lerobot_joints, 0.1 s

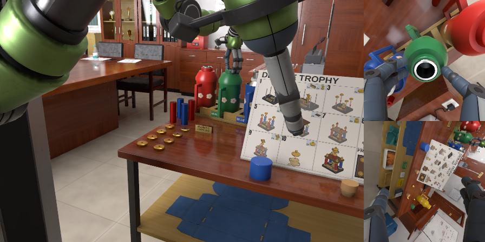R joints 5 -1 136 12 -112 -90, 459 -124 357, 25 76 -60, -28 65 70, 126, tips 0 -75 146, 12 74 147, -12 74 147. L joints 57 37 63 -34 -80 -120, 373 786 225, 1 -2 -100, -47 88 -2, 59, tips 0 39 145, 12 -37 146, -12 -37 147. Torso joints 723. Base. Camera 420 -489 405, -19 93 -32, 98 21 1
{"right_j1.pos": 5.3, "right_j2.pos": -1.4, "right_j3.pos": 135.6, "right_j4.pos": 12.2, "right_j5.pos": -112.0, "right_j6.pos": -89.8, "right_grip.pos": 100, "right_thumb_x.pos": 0.0, "right_thumb_y.pos": -74.9, "right_thumb_z.pos": 145.6, "right_index_x.pos": 11.5, "right_index_y.pos": 73.7, "right_index_z.pos": 146.7, "right_middle_x.pos": -11.5, "right_middle_y.pos": 73.7, "right_middle_z.pos": 146.7, "left_j1.pos": 57.4, "left_j2.pos": 37.0, "left_j3.pos": 63.0, "left_j4.pos": -33.8, "left_j5.pos": -80.2, "left_j6.pos": -119.6, "left_grip.pos": 47, "left_thumb_x.pos": 0.0, "left_thumb_y.pos": 39.2, "left_thumb_z.pos": 145.3, "left_index_x.pos": 11.5, "left_index_y.pos": -37.3, "left_index_z.pos": 146.5, "left_middle_x.pos": -11.5, "left_middle_y.pos": -37.0, "left_middle_z.pos": 146.6, "t1.pos": 723.5, "forward.pos": 0.0, "left.pos": 0.0, "turn_left.pos": 0.0}

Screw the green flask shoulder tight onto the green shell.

{"right_j1.pos": 5.3, "right_j2.pos": -1.4, "right_j3.pos": 135.6, "right_j4.pos": 12.2, "right_j5.pos": -112.0, "right_j6.pos": -89.8, "right_grip.pos": 100, "right_thumb_x.pos": 0.0, "right_thumb_y.pos": -74.9, "right_thumb_z.pos": 145.6, "right_index_x.pos": 11.5, "right_index_y.pos": 73.7, "right_index_z.pos": 146.7, "right_middle_x.pos": -11.5, "right_middle_y.pos": 73.7, "right_middle_z.pos": 146.7, "left_j1.pos": 56.6, "left_j2.pos": 46.9, "left_j3.pos": 45.2, "left_j4.pos": -39.5, "left_j5.pos": -96.6, "left_j6.pos": -85.9, "left_grip.pos": 48, "left_thumb_x.pos": 0.0, "left_thumb_y.pos": 40.1, "left_thumb_z.pos": 145.5, "left_index_x.pos": 11.5, "left_index_y.pos": -38.2, "left_index_z.pos": 146.5, "left_middle_x.pos": -11.5, "left_middle_y.pos": -37.8, "left_middle_z.pos": 146.6, "t1.pos": 723.5, "forward.pos": 0.0, "left.pos": 0.0, "turn_left.pos": 0.0}
